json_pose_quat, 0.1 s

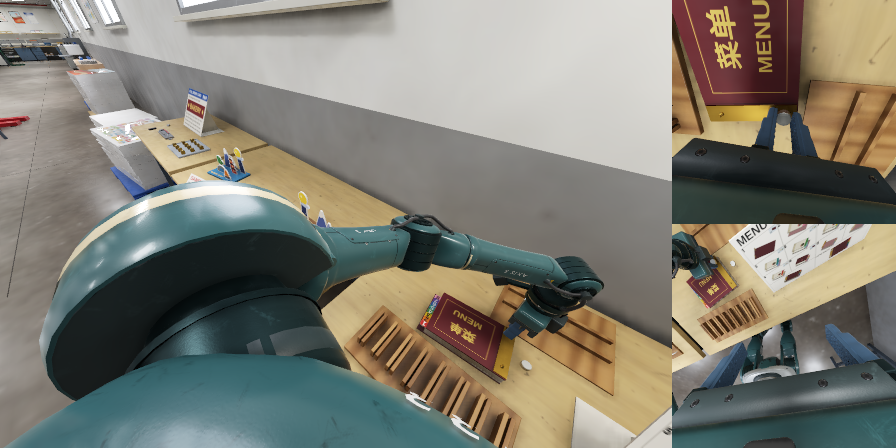R 375 -182 457, 0 0 -100, 0 -100 0, 110. L 569 64 57, 1 0 -100, 100 10 1, 20. Base. Head 59 40. Camera 73 73 602, 40 65 -64, 86 -52 0
{"right": {"position": [0.375, -0.182, 0.457], "rotation": [0.000, -1.000, 0.000, 0.000], "gripper": 0.110}, "left": {"position": [0.569, 0.064, 0.057], "rotation": [0.002, 0.672, 0.741, 0.003], "gripper": 0.020}, "base": [0.000, 0.000, 0.000], "head": [1.026, 0.700]}

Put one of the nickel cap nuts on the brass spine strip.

{"left": {"position": [0.569, 0.064, 0.055], "gripper": 0.000}, "head": [1.024, 0.700]}
